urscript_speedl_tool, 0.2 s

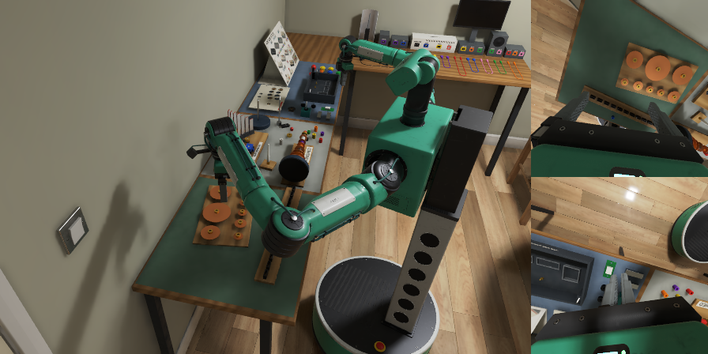R 416 938 1998, 0 100 -1, 24 -1 -97, 7. L -124 831 1004, 0 100 0, -4 0 100, 110. Base. Camera 1116, 0 62 78, 100 -1 0

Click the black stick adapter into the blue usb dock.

speedl(in_tool([0.000, 0.000, 0.000, 0.00, 0.00, 0.00]), a=5) # right
rq_move(235) # right
speedl(in_tool([0.000, 0.000, 0.000, 0.00, 0.00, 0.00]), a=5) # left
rq_move(0) # left
set_base([0.025, -0.110, -0.35])
